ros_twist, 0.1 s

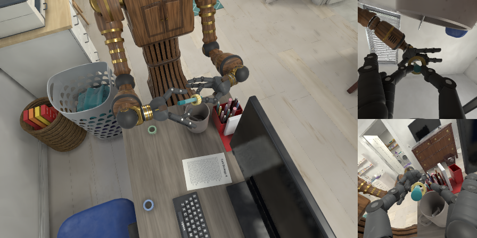R 602 -52 266, -5 98 -17, 89 -3 -46, 57, tips 0 -38 145, 23 99 132, 0 36 146, -23 99 132. L 576 21 219, 30 -95 11, 95 28 -14, 8, tips 0 13 144, 23 -87 141, 0 -13 146, -23 -78 145. Camera 1010 -177 928, -46 10 -88, 33 94 -7

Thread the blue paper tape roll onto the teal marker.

right_twist: {linear: {x: 0.058, y: -0.154, z: 0.095}, angular: {x: 0.00, y: 0.00, z: -0.05}}
right_gripper: {position: 0.058}
right_thumb: {thumb_x: 0.000, thumb_y: 0.000, thumb_z: 0.000}
right_index: {index_x: 0.000, index_y: 0.000, index_z: 0.000}
right_middle: {middle_x: 0.000, middle_y: 0.000, middle_z: 0.000}
right_ring: {ring_x: 0.000, ring_y: 0.000, ring_z: 0.000}
left_twist: {linear: {x: 0.000, y: 0.000, z: 0.000}, angular: {x: 0.00, y: 0.00, z: 0.00}}
left_gripper: {position: 0.000}
left_thumb: {thumb_x: 0.000, thumb_y: 0.000, thumb_z: 0.000}
left_index: {index_x: 0.000, index_y: 0.000, index_z: 0.000}
left_middle: {middle_x: 0.000, middle_y: 0.000, middle_z: 0.000}
left_ring: {ring_x: 0.000, ring_y: 0.000, ring_z: 0.000}
